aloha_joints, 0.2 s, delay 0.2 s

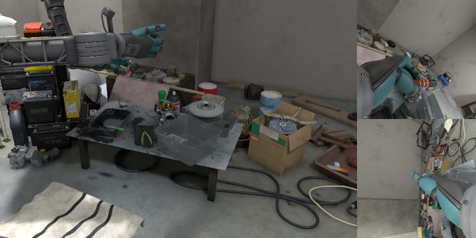R joints -22 13 10 115 94 -63 36, 394 -154 415, -3 99 15, 90 10 -44, 0, tips 65 96 80, 23 81 105, 4 84 111, -13 78 105. L joints -15 37 -59 96 82 55 32, 318 110 208, 68 -71 -16, -71 -70 7, 15, tips 15 -32 124, 24 -59 124, 6 -65 125, -10 -43 55. Torso joints 8. Base. Camera 459 -1126 639, 4 89 -46, 100 -4 2
[-0.267, 0.642, -1.037, 1.669, 1.438, 0.968, 0.553, 0.16, 0.015, -0.032, 0.124, 0.024, -0.059, 0.124, 0.006, -0.065, 0.125, -0.010, -0.043, 0.055, -0.389, 0.225, 0.176, 2.015, 1.640, -1.106, 0.625, 0.00, 0.065, 0.096, 0.080, 0.023, 0.081, 0.105, 0.004, 0.084, 0.111, -0.013, 0.078, 0.105, 0.008, 0.000, 0.000, 0.000]

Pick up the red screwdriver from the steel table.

[-0.190, 0.614, -1.088, 1.619, 1.292, 1.023, 0.740, 0.01, 0.016, -0.048, 0.119, 0.023, -0.054, 0.123, 0.006, -0.056, 0.122, -0.010, -0.043, 0.055, -0.270, 0.216, 0.025, 1.822, 1.953, -1.128, 0.407, 0.00, 0.065, 0.096, 0.080, 0.023, 0.081, 0.105, 0.004, 0.085, 0.111, -0.013, 0.079, 0.105, 0.009, 0.000, 0.000, 0.000]
